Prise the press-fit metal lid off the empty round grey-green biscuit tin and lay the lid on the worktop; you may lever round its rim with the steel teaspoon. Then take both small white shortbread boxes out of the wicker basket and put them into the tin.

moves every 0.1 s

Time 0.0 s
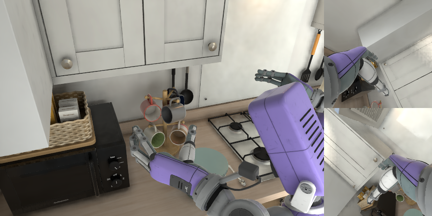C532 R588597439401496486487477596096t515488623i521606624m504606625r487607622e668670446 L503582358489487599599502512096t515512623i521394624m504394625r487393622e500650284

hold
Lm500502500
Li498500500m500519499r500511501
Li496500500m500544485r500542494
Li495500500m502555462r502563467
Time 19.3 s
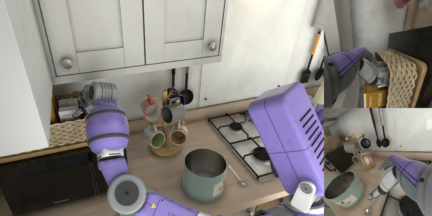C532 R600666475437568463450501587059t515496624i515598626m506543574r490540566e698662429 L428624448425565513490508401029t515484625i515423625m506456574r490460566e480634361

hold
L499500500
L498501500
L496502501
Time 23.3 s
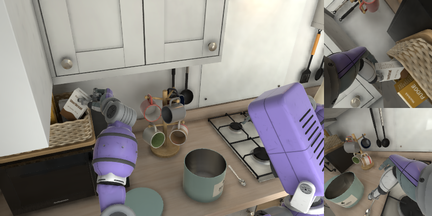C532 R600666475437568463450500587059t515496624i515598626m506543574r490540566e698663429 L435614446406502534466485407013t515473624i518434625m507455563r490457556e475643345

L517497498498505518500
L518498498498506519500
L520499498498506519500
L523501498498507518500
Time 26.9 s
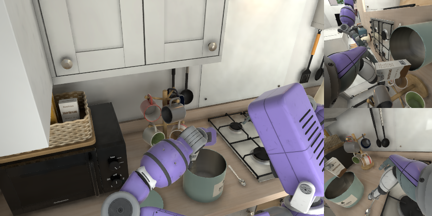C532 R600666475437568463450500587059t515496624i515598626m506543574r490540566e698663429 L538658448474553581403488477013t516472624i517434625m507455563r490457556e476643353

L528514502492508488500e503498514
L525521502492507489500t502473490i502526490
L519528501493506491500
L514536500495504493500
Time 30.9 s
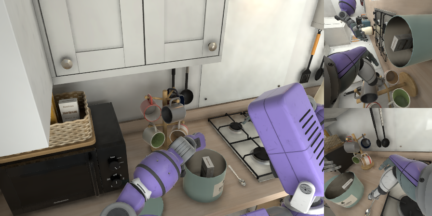C532 R600666475437568463450500587059t515496624i515598626m506543574r490540566e698663429 L525666452468553579407499463029t515484624i515423625m507456574r490460566e474650349

L455465503508487507500
L454467503507487507500
L453467504508487507500
L453468504508487507500
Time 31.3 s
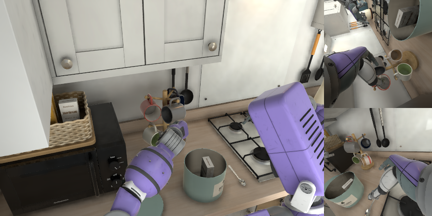C532 R600666475437568463450500587059t515496624i515598626m506543574r490540566e698662429 L508654453452543577414495449029t515484624i515423625m507456574r490460566e474649343

L453469504508486507500
L454470506508486508500
L452470507507486508500
L452472508507486507500e501494503
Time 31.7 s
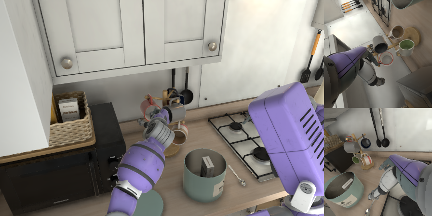C532 R600666475437568463450500587059t515496624i515598626m506543574r490540566e698662429 L485639455432527568428493431029t515484624i515423625m507456574r490460566e474648343

L451472509507486506500
L451474511507485505500
L449476512507484504500
L450480512506483502500
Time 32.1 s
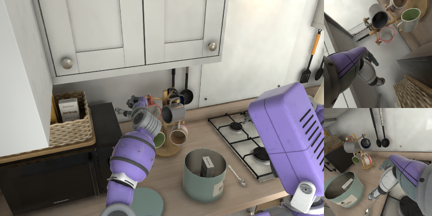C532 R600666475437568463450500587059t515496624i515598626m506543574r490540566e698663429 L464628459418517554445496417029t515484624i515423625m507456574r490460566e475646347

L449483512505483499500
L450487512504483496500e504491521
L453492510504483493500e505491523
L456495508504483491500e506491524
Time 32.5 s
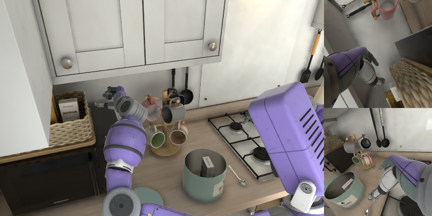C532 R600666475437568463450500587059t515496624i515598626m506543574r490540566e698662429 L443623463408521533467505406029t515484624i515423625m507456574r490460566e476642356

R500501500 L459500507503485489500e507492525
L461501506502487488500e508492525
L464503504501488488500e509492524
L470504502501490489500e509491519
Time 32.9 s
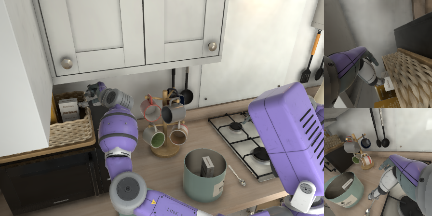C532 R600666475437568463450500587059t515496624i515598626m506543574r490540566e698662429 L427624464408536516487511401029t515484624i515423625m507456574r490460566e480639366

L479504501501494493500e506495513
L489502501501497496500
hold
hold
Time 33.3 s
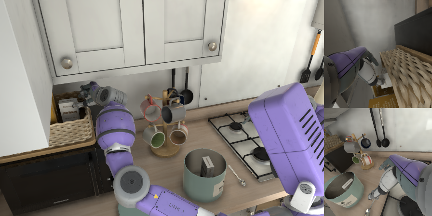C532 R600666475437568463450500587059t515496624i515598626m506543574r490540566e698663429 L423625464410541513491512401029t515484624i515423625m507456574r490460566e482637370

hold
hold
L495501499500499499500
L491502499499498498500
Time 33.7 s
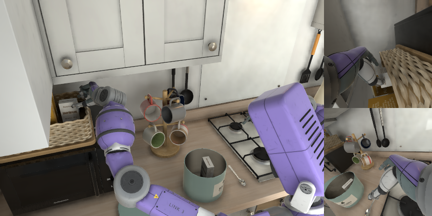C532 R600666475437568463450500587059t515496624i515598626m506543574r490540566e698663429 L422626464410541513492512401029t515484624i515423625m507456574r490460566e482637370

L486502499499497497500
L482503498499497497500
L479504497499497497500
L479504496499498497500
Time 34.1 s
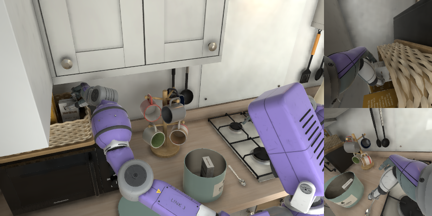C532 R600666475437568463450500587059t515496624i515598626m506543574r490540566e698663429 L414627463412546508497511401029t515484624i515423625m507456574r490460566e484636374

L483502497500498497500
L489501498
L494501499
hold
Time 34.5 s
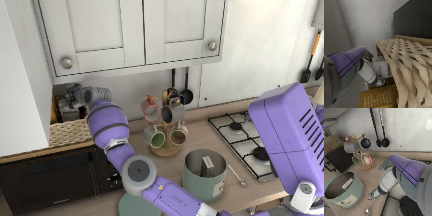C532 R600666475437568463450500587059t515496624i515598626m506543574r490540566e698663429 L410628462413548507498511401029t515484624i515423625m507456574r490460566e486635378

hold
hold
Lt500495500i500505500
Lt500489500i500510500
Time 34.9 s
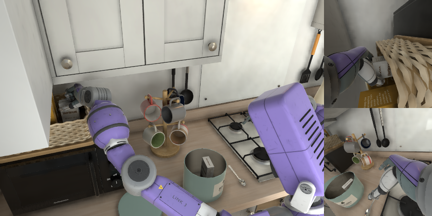C532 R600666475437568463450500587059t515496624i515598626m506543574r490540566e698663429 L410628462412548507498511401026t515481624i515425625m507456574r490460566e486635378

Lt500488500i500511500
Lt500497500i500503500
Lt501488497i502512497m500500498r500500498
Lt502476492i503523492m500500497r500500497
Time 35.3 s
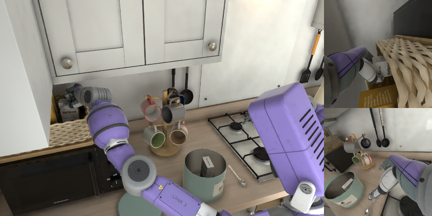C532 R600666475437568463450500587059t515496624i515598626m506543574r490540566e698663429 L410628462412548507498511401014t515474624i516433625m507456573r490460565e486635378

Lt503470489i504529489m500500497
Lm500500497r500500497
Lt503470488i505529488m500500497r500500497
Lm500500497
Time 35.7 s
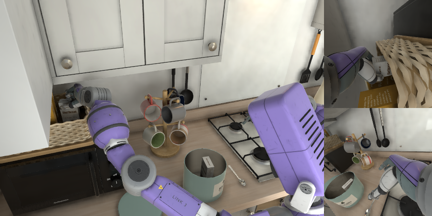C532 R600666475437568463450500587059t515496624i515598626m506543574r490540566e698663429 L410628462412548507498511401012t516472624i518433625m507456569r490460561e486635378

Lm500500497r500500497
Lt502471489i500530488m500500497
hold
L500501500499500501500t504471489m500500497r500499498
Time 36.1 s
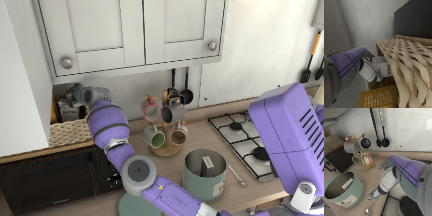C532 R600666475437568463450500587059t515496624i515598626m506543574r490540566e698663429 L410628462412548507498511401012t514472624i519434625m507456566r490460559e486635378

L501497501500500503500
L502493502502501507500t507472490i502528489m500499498r500499498
L504489503504502511500t506474491i501526490m500499498r500499499
L505487504504502514500t506475491i502525491r500499499
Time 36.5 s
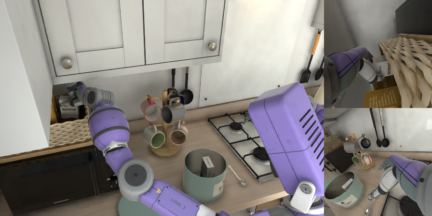C532 R600666475437568463450500587059t515496624i515598626m506543574r490540566e698663429 L411624463408537510495514401013t517473624i515434625m507455563r490458557e484637375

L507485507504502517500t503476492i503523492r500499499
L509484509504502518500t501478493i503520493
L511485510504502518500
L512485511504502519500t500479493i503519494e497504498
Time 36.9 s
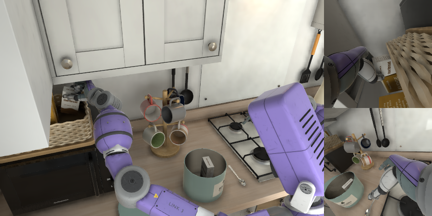C532 R600666475437568463450500587059t515496624i515598626m506543574r490540566e698663429 L414617467402512513489518402014t518473624i515434625m507455563r490457556e482640372

L513486513504502519500
L515486514503502520500t500478493i503520493
L517486515502501520500t501476492i504522492
L519486515502501519500
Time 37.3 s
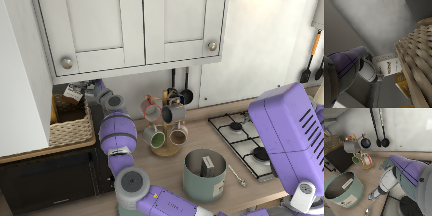C532 R600666475437568463450500587059t515496624i515598626m506543574r490540566e698663429 L421610473403484515482517403013t517473624i515434625m507455563r490457556e481642373

L521488516502502519500i504523492
L525489515502503519500t501475492
L530491515501503520500
L538494513500504518500
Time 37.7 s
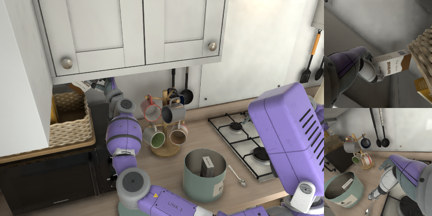C532 R600666475437568463450500587059t515496624i515598626m506543574r490540566e698663429 L432605479411458518474513404013t517473624i515434625m507455563r490457556e482646376

L545499510499506515500e497506495
L551505503498508511500e494502486
Re500498500 L552511495496509505500t500476492
L553517489493510499500
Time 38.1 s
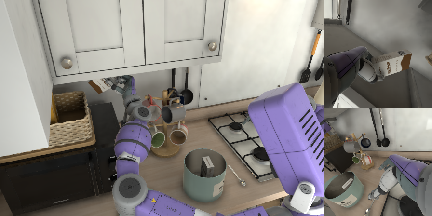C532 R600666475437568463450501587059t515496624i515598626m506543574r490540566e698663429 L454607480420449531461505408013t517473624i515434625m507455563r490457556e480648372

L550518482492510494500
L545522478490510491500
L540521474490510488500
L536520471489509487500
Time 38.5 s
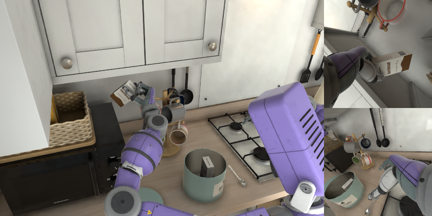C532 R600666475437568463450500587059t515496624i515598626m506543574r490540566e698662429 L472616471419465548449500414013t516473624i515434625m507455563r490457556e476647360

L530518471489508487500
L528518472488508486500
L527518473488508486500
L528517475488509486500t500476492i504522492
